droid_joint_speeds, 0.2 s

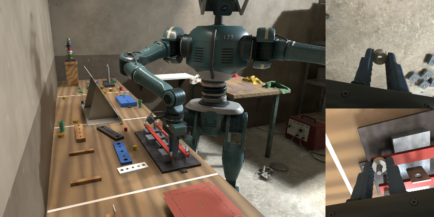R joints 78 19 -100 80 -99 74 112, 490 -64 917, 0 0 -100, -75 -66 0, 20. L joints 82 69 -106 55 102 -69 -142, 441 610 936, 0 0 -100, -81 58 0, 20. Torso joints 497. Base. Camera 1280 181 1344, -90 -33 -30, -35 94 1

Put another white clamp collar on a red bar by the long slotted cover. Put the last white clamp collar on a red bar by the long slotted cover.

[-0.01, 0.00, -0.01, -0.01, -0.01, -0.01, 0.00, 0.54, 0.00, 0.00, 0.00, 0.00, 0.00, 0.00, 0.00, 1.00, 0.000, 0.000, 0.000, 0.00]
